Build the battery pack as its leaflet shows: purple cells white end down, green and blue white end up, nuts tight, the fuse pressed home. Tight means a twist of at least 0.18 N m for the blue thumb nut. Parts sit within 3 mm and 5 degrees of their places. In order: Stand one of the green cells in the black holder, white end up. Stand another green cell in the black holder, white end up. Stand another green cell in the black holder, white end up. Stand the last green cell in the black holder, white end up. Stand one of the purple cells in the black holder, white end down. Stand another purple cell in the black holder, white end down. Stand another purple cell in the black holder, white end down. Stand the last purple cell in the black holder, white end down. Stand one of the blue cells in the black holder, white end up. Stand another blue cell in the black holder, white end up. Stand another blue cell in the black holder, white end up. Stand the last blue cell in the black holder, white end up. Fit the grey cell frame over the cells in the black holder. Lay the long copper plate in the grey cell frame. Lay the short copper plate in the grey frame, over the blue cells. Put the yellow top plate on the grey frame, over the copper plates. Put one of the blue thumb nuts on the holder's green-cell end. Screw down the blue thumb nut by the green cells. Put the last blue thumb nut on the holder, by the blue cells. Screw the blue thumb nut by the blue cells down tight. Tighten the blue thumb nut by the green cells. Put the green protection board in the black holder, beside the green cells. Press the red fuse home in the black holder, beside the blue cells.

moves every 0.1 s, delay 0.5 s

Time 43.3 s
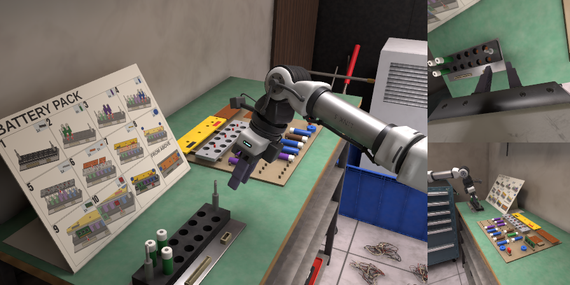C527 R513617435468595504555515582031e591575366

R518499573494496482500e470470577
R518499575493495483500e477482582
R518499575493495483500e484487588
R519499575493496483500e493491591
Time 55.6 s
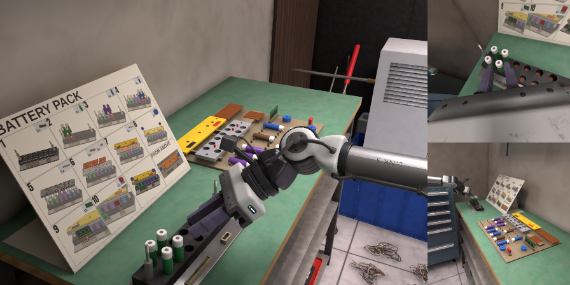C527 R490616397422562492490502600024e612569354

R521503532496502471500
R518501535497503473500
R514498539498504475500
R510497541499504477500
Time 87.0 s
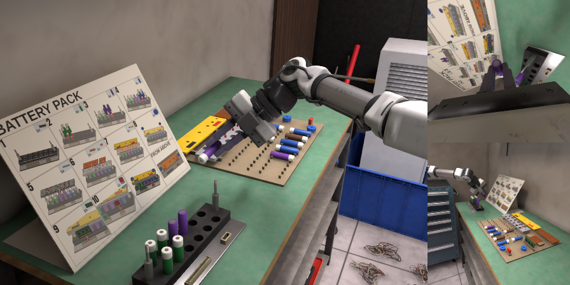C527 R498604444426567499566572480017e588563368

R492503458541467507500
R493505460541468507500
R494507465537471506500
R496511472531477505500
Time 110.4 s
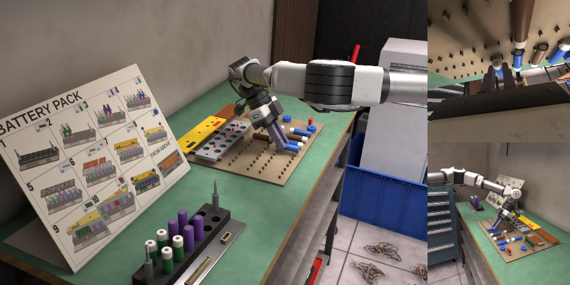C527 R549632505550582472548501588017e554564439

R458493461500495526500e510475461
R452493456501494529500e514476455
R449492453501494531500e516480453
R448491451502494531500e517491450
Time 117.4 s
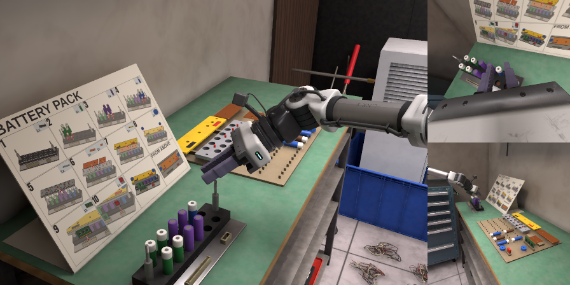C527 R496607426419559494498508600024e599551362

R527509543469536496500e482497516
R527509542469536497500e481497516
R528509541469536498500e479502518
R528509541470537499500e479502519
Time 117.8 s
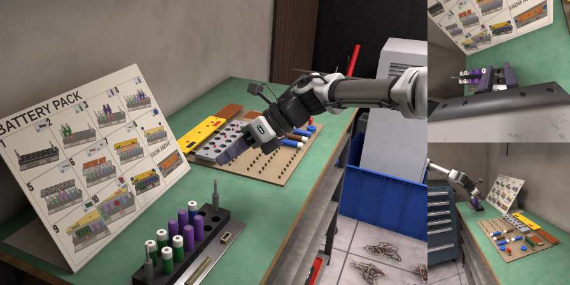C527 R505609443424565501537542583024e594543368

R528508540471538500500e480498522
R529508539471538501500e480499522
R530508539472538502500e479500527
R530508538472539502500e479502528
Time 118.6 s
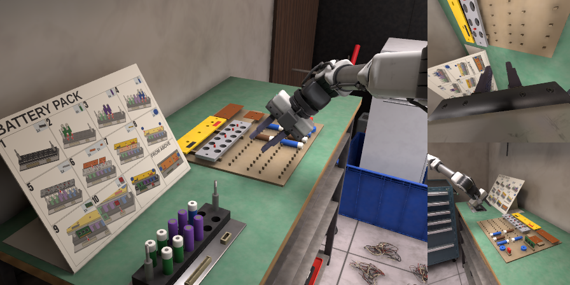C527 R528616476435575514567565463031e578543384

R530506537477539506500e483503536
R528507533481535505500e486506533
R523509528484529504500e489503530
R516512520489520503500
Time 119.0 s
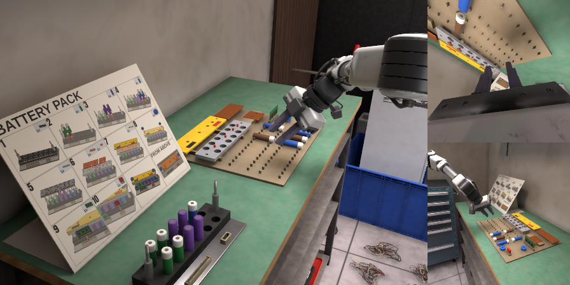C527 R541619492440578519528542414031e569543396

R509516513494513503500
R504517506497506501500
R502515502499502500500
R501510500
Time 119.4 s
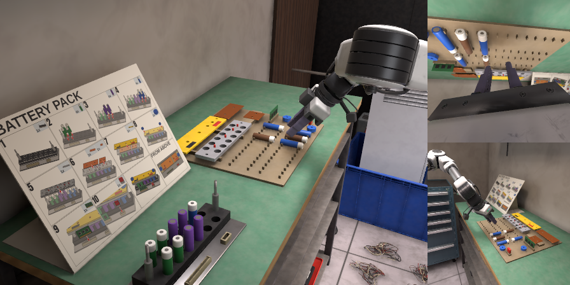C527 R553622507446581525474512404031e563544410

R500505500
R500502500
hold
hold
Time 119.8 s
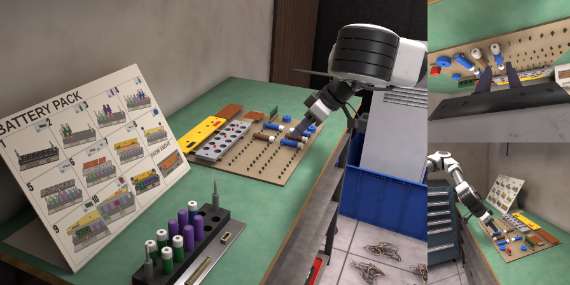C527 R558628513449581527454500411031e560546418

hold
hold
R500501500
R500503500
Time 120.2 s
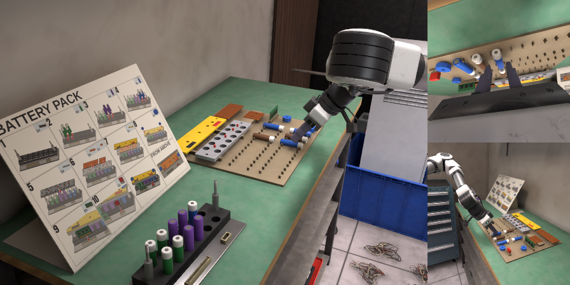C527 R558631513449582527453500411031e559547419

R499506500
R499509499
R499511499500501500500
R500511499
R500508500
R500504500
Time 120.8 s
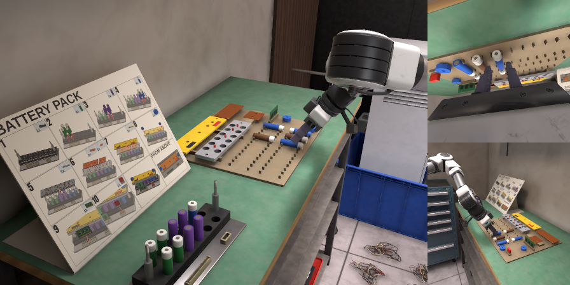C527 R558632513449582527454500411031e559548419

hold
hold
R500500500500500500478
hold
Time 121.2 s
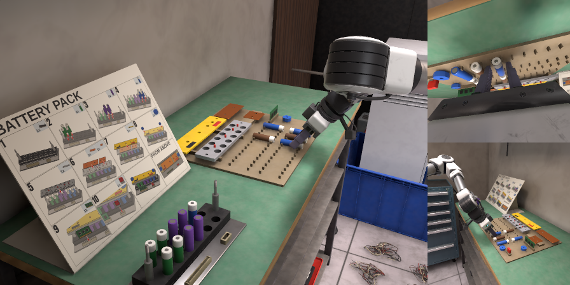C527 R558636512449582527453500412031e558550419

hold
hold
hold
hold
hold
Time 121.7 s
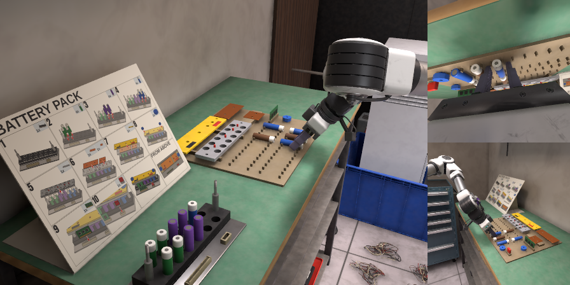C527 R558636512449582527453500412031e558551419

hold
R499499500
R499496500
R500491500
R501486500
R499481499501498500500
R497479496502494499500
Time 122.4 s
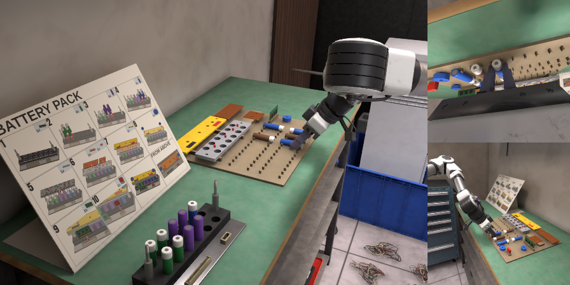C527 R558636512449582527453500412017e558551419

R492481491505487497500
R486484486509479495500
R480487479514469494500
R476488474517461493500
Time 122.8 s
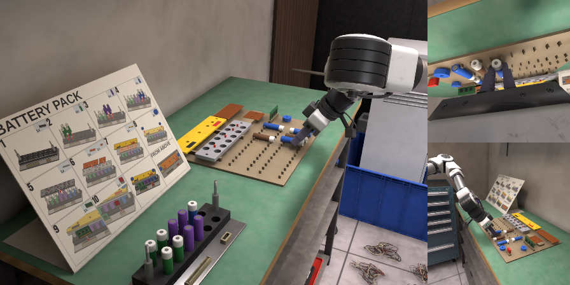C527 R558633512449582527453500412017e559549419

R473488471520457494500
R472488470521455495500e506522473
R472488469522455496500
R472488468522455497500
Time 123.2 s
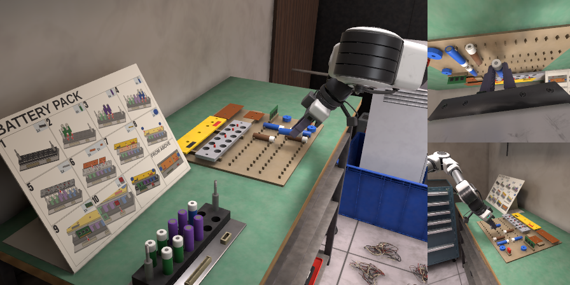C527 R555625509448582524469508405017e561546414

R472487468522455499500
R472487468523455501500
R472488467524455503500
R472488466524456504500
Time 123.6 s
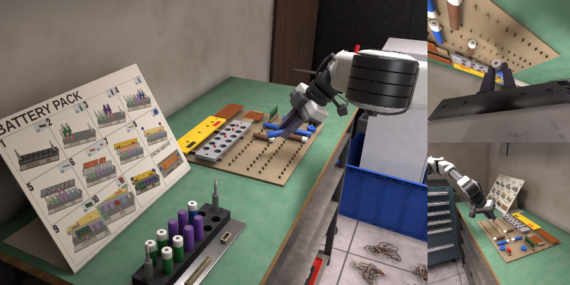C527 R544620498444582514528534410017e563553403

R473487465523457505500
R473487465523457507500
R474487464524457509500e508526489
R474487464524459510500e509514488
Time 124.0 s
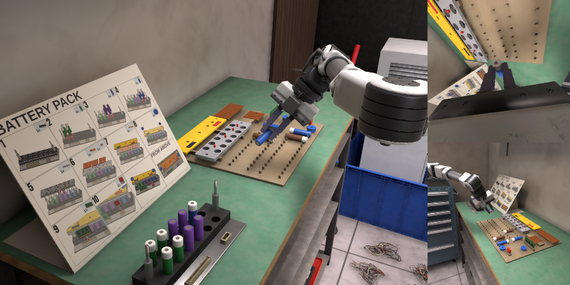C527 R532615485441581503573554459017e567561393

R474487463524460512500e510501487
R473485462523461514500e509488489
R475487461523462515500e510495488
R475487460523464516500e510494489
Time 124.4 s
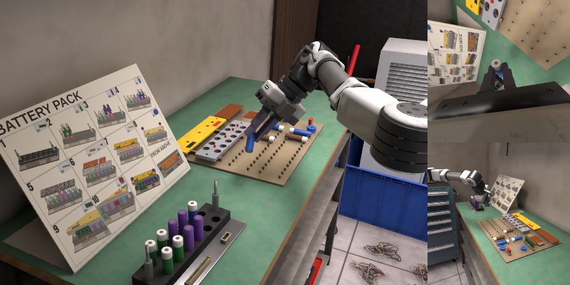C527 R521610471438578491574562528017e570569387

R476486459522466518500e511491488
R477486459521467518500e510491489
R479490463518472518500e509498490
R482496468515477516500e508495492
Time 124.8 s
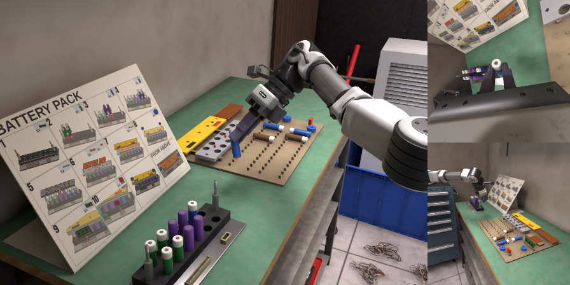C527 R510605456434573480532551580017e574571382

R488510477510484512500e505501495
R492523485506490508500
R496537493503495504500
R499547498
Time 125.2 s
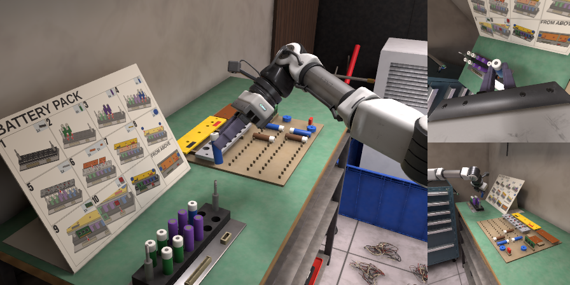C527 R499599440431565468478523595017e578568377

R500543500
R501534500
R500521500
R500511500
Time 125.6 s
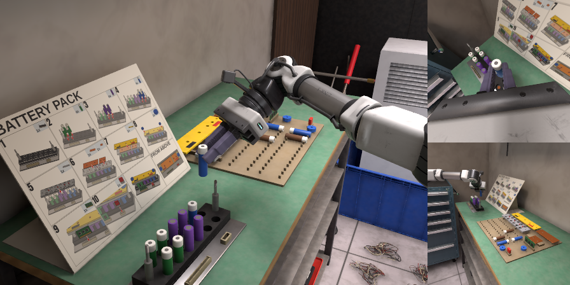C527 R493602429429558460452501588017e581570374

hold
R500501500
hold
hold
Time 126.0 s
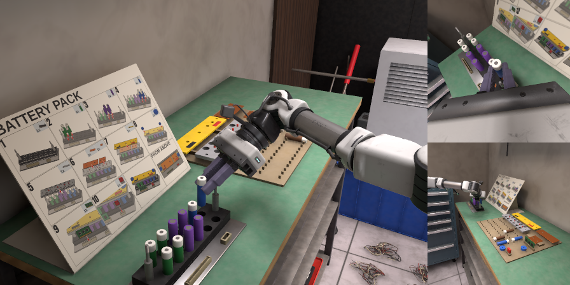C527 R493619429429558460451500587017e581579375

hold
R500500500
R500502500
R500504500
R500505500
R500505500
R500506500
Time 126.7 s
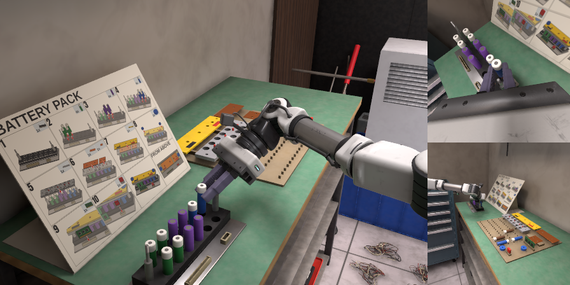C527 R493622429429558460451500587017e581581375

R500506500e500498499
R500506500e498494501
R500505501e498491500
R500506500e498490500
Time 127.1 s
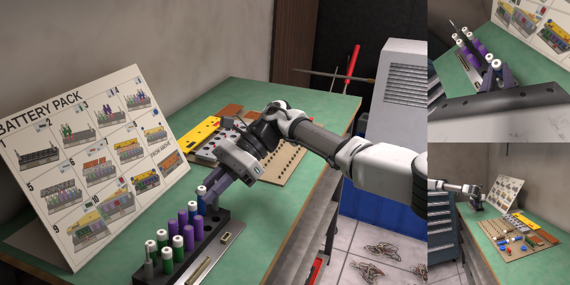C527 R493624429429558460451500587017e581581375

R500506500e497492502
R500503500
R500502500
hold
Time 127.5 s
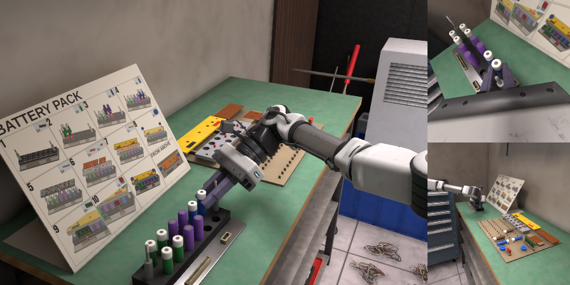C527 R493626429429558460451500587017e581581375

hold
R500500500
hold
hold
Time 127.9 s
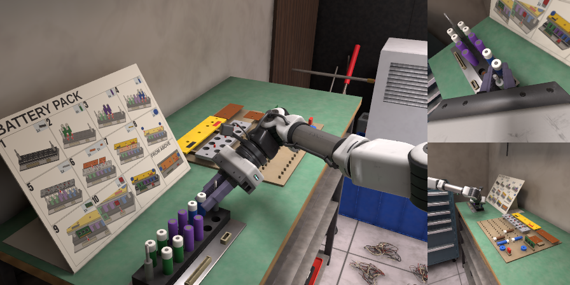C527 R493628429429558460451500587017e580577376

hold
R500500500500500500510
R500500500500500500507
hold
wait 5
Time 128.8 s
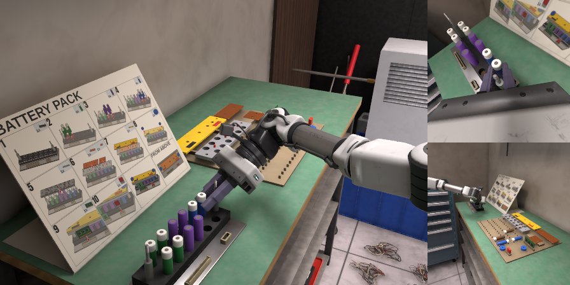C527 R493628429429558460451500587022e580578376

hold
R501497501
R503490502
R505481503
R506472503
R507466504
R509468508498503498500
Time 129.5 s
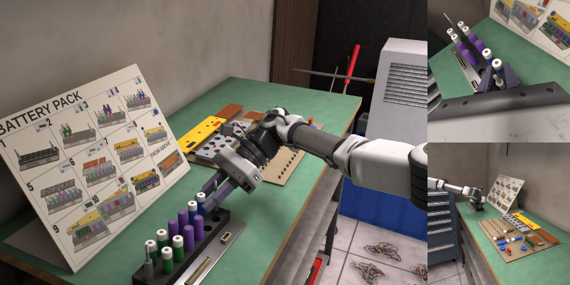C527 R493628429429558460451500587024e580578375

R510473512495506495500
R511483519490512491500
R513492525486517488500
R517501533481524484500
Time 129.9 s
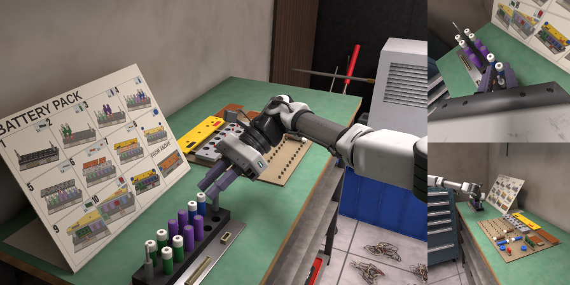C527 R495619430429558460451500587024e580574375

R519505539477529482507
R519506543475533481500
R519507544475535482500
R520507544475536483500
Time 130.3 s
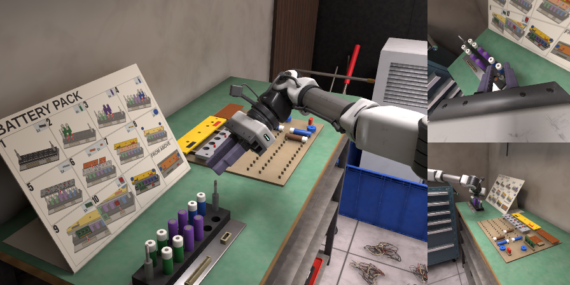C527 R500609436429560463463513592024e580566376

R521507545475536484500
R521506545476537485500
R520506546476538487500
R520506545477538488500e489487527
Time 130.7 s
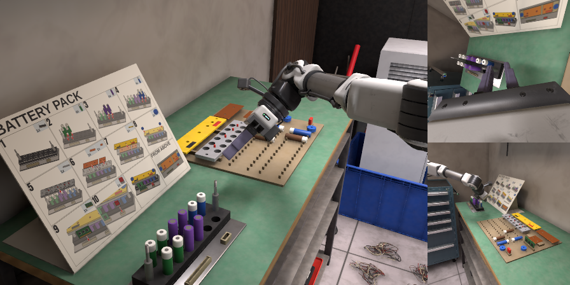C527 R507611452431567471509547588024e575556382

R521507545477539490500e487500526
R520507546477540491500e488500525
R520506546478540493500e489497528
R520505546478541494500e488505526
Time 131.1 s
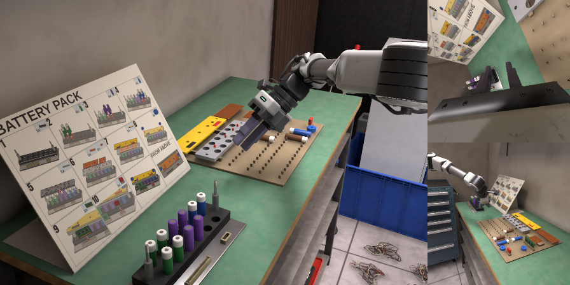C527 R516614470434573482559565548031e570546393

R521506546478541496500e488506527
R521507546479542497500e492496531
R521506546480542499500e495490534
R521505546480542500500e492504529
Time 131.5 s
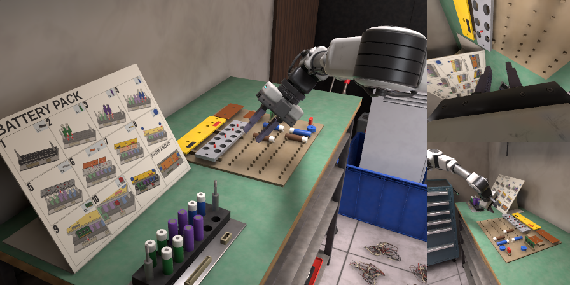C527 R525617488437578493578562486031e565543404

R520505546480542502500e491511529
R520506546481542503500e495502532
R521506545482542505500e499493534
R520505542484539506500e500493532
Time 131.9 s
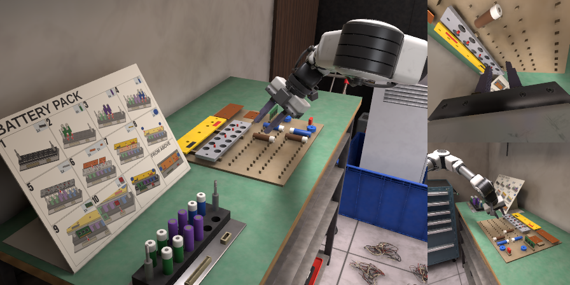C527 R533619507441581505554545429031e561543417

R517506537486534506500
R512510527490525504500
R508514518494517503500
R504516509497509502500
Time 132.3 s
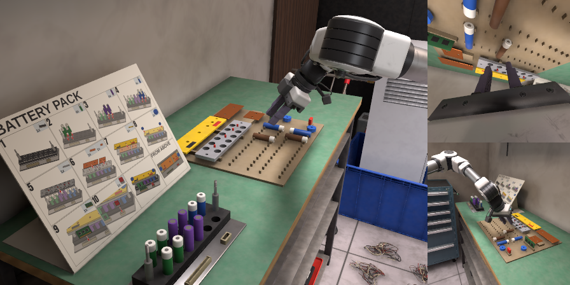C527 R542622526445582517501521402031e558544430

R502515504499504501500
R501511501
R500506500
hold
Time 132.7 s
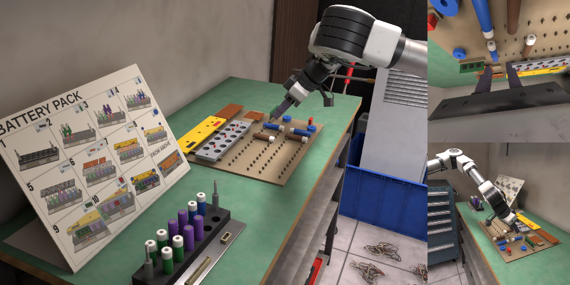C527 R548625539449582526458502409031e558542442

hold
R500500500
hold
hold
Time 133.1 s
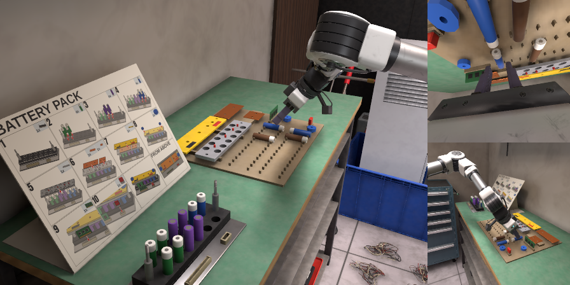C527 R549631541449582527453500412031e558545445

R500501500
R500503500
R500506499
R499509499
R499511499
R499511500
R500508500
R500504500
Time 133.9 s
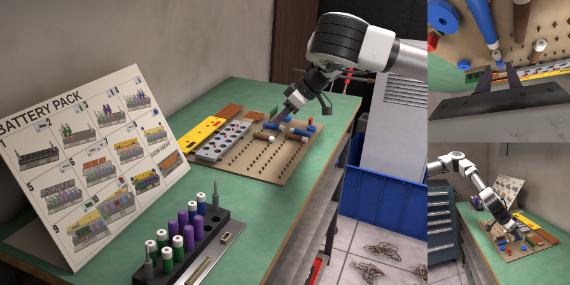C527 R549631541449582527453500412031e557546445

hold
R500501500
R500500500500500500478
R500500500
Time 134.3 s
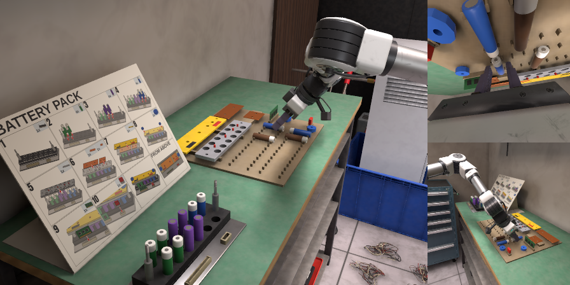C527 R549635541449582527453500412031e557548446

hold
hold
hold
hold
hold
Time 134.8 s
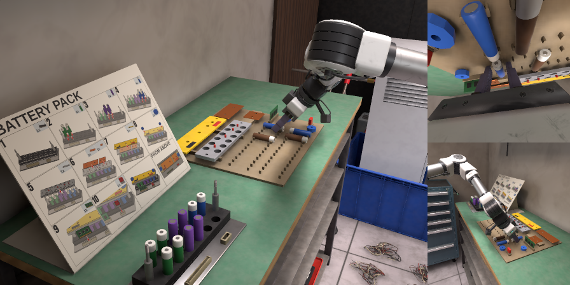C527 R549636541449582528453500412031e557549446

hold
R500499500
R500497500
R500492500
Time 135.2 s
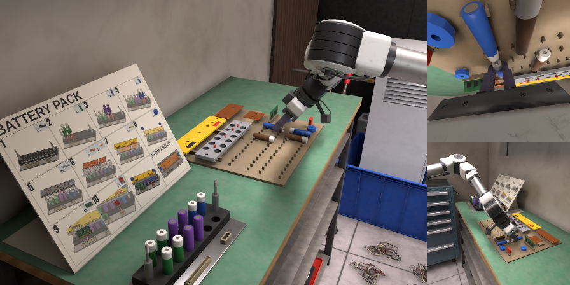C527 R549636541449582527453500412017e557549446

R500486500
R500480500
R499477497500499500500
R497478490503494499500
R494481481506488498500
R488484466511478496500
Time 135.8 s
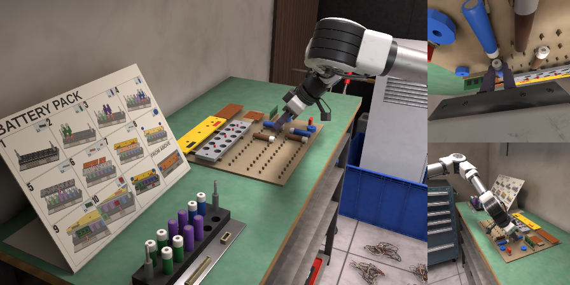C527 R549634541449582528453500412017e557548446

R483487452516469495500
R480487441521462495500
R479487435524459495500
R478486432526457496500
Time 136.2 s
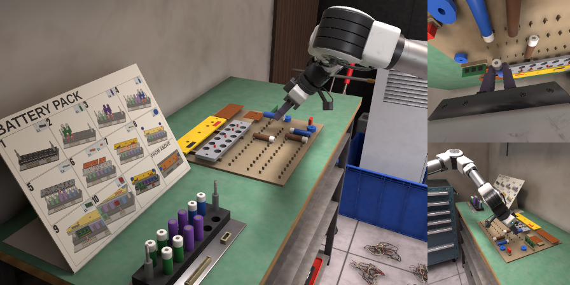C527 R548626538449581527458503409017e558543442

R479486432527456496500e520518433
R479485433528457497500e525522434
R479486434529458499500e529527437
R479486435530458500500
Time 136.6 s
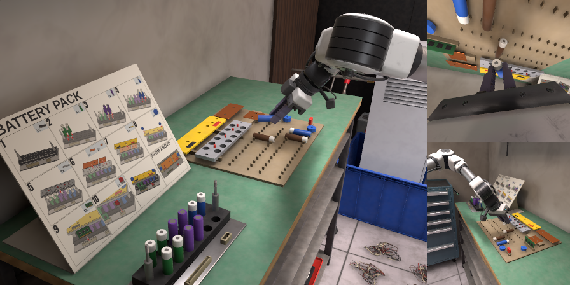C527 R541620518443579522502528404017e559542424

R480487436531459501500
R479488438532460501500
R478489439533461502500
R476491441533462503500
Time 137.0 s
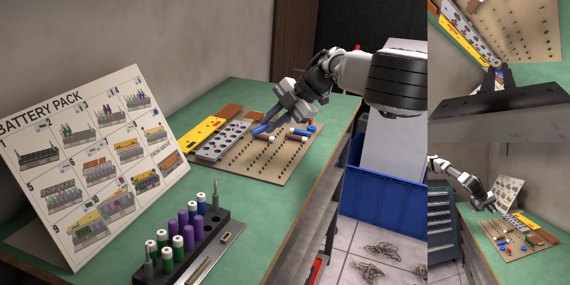C527 R532613490436575515555558440017e567549396

R476493442533463504500
R475496444534464505500
R473498445534465506500
R471501447533466506500
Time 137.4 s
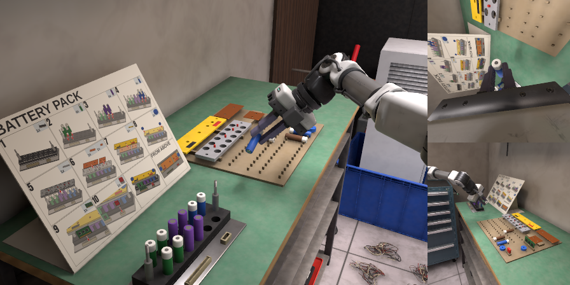C527 R523608465429570508571570509017e582562374

R471504451532468506500
R472508458529472506500
R475511465525477505500
R481515476518483504500
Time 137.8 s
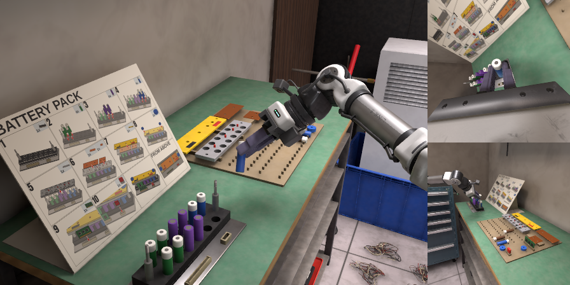C527 R513605442423564502545552573017e598581362

R488519485511490503500
R494523493505495502500
R498524498
R500523500
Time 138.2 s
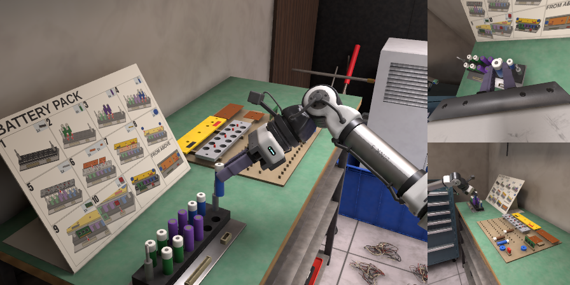C527 R501607423420559495504515599017e606600363

R501518500
R501511500e503502500
R500505501
hold
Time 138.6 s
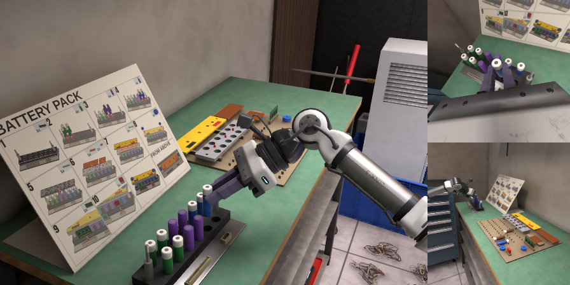C527 R496616417419558492490500600016e609611366

hold
R500500500
hold
hold
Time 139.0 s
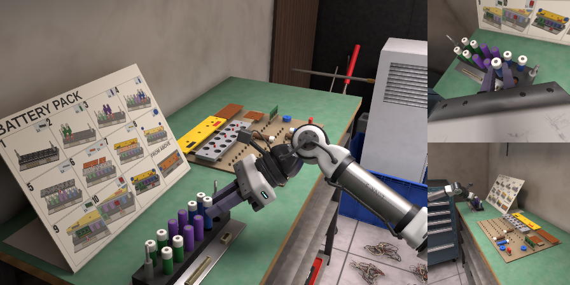C527 R496622417418557492490500600016e612615367

hold
R501501501500500501500
R501502502501500502500
R501503503
R500504502501500501500
R500505501
R500505500
R500505500
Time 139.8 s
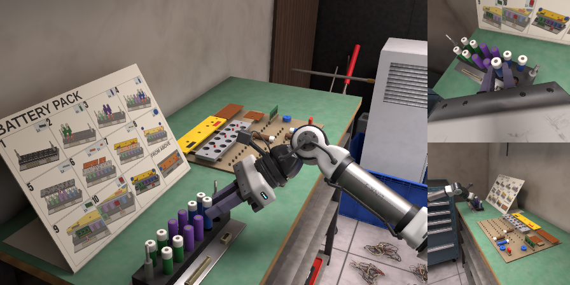C527 R496622417418557492491500600017e612615367

R500506500
R500506500
R500506500
R501506500
